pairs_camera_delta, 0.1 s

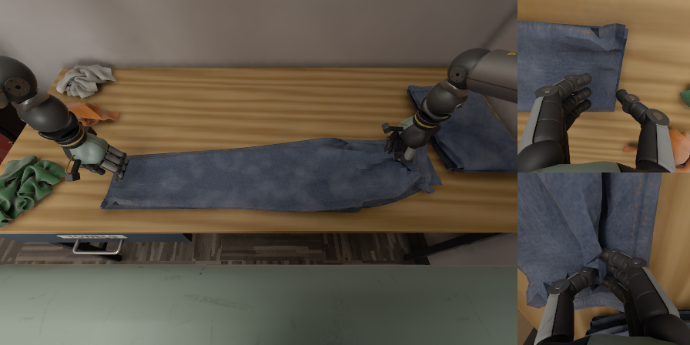R 440 -60 743, -1 50 86, 1 -86 50, 0, tips 0 -11 143, 23 -3 145, 0 6 148, -23 -7 142. L -430 -5 664, 0 49 87, -100 0 0, 37, tips 0 28 145, 23 -26 146, 0 -27 146, -23 -27 146. Base. Head 0 60. Camera 1429, 0 -49 -87

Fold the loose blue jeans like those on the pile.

R: position x=+1 y=-5 z=+3 rotation rx=+0.1 ry=+0.0 rz=+0.0 thumb thumb_x=+0 thumb_y=+22 thumb_z=-13 index index_x=+0 index_y=-11 index_z=-6 middle middle_x=+0 middle_y=-20 middle_z=-10 ring ring_x=+0 ring_y=-5 ring_z=-3 | L: position x=+0 y=+0 z=+0 grip=+1 thumb thumb_x=+0 thumb_y=+0 thumb_z=+0 index index_x=+0 index_y=-1 index_z=+0 middle middle_x=+0 middle_y=+0 middle_z=+0 ring ring_x=+0 ring_y=+0 ring_z=+0 | base forward=+0 left=+0 turn_left=+0.0
